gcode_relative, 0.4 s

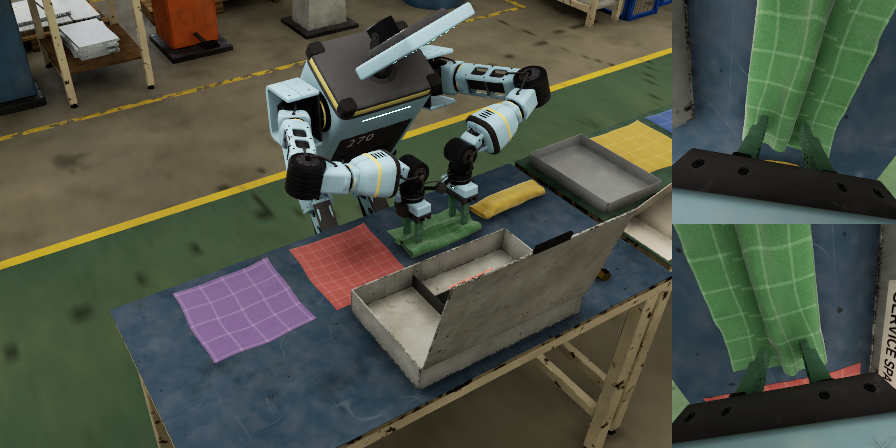R 443 -86 35, 10 1 -100, 100 0 10, 43. L 442 79 35, 10 0 -99, -99 1 -10, 44. Base. Camera 1682 -1077 1272, -68 41 -61, 52 86 -1

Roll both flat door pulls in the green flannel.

T1 G91 G1 X0.8 Y0.3 Z-2.6 A0.0 B3.0 C0.1 S42.5
T2 G91 G1 X0.0 Y0.0 Z-1.9 A-0.1 B3.0 C0.1 S43.3
